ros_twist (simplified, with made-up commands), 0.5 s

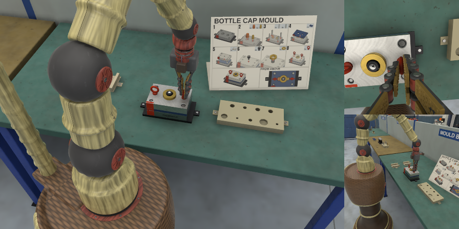R 506 80 979, 0 -1 -100, 35 -94 1, 6. Base. Camera -203 -402 1807, 53 40 -75, 59 -81 -2

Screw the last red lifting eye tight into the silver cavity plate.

twist: {linear: {x: 0.000, y: 0.001, z: 0.000}, angular: {x: 0.00, y: 0.00, z: 1.52}}
gripper: {position: 0.042}
cmd_vel: {linear: {x: 0.000, y: 0.000}, angular: {z: 0.000}}
